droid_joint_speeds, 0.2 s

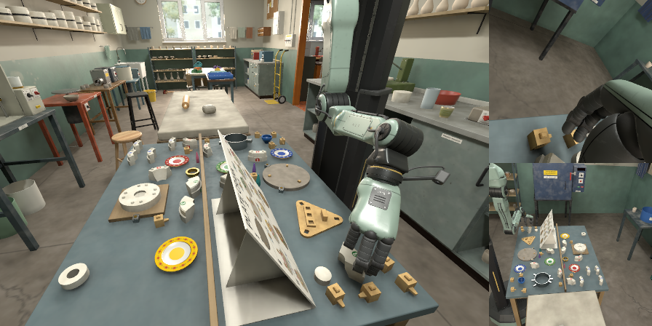R joints -57 6 94 -23 -71 36, 424 410 88, 1 -4 -100, 93 36 0, 47, tips 19 23 149, 31 89 150, 8 90 150, -13 48 80. Torso joints 780. Base. Camera 832 521 501, -51 -71 -48, -81 58 -1

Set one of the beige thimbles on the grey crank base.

[0.06, 0.28, -0.39, 0.17, 0.22, -0.10, 0.59, 0.000, 0.000, 0.000, 0.000, 0.000, 0.000, 0.000, 0.000, 0.000, 0.000, 0.000, 0.000, 0.000, 0.000, 0.000, 0.00]
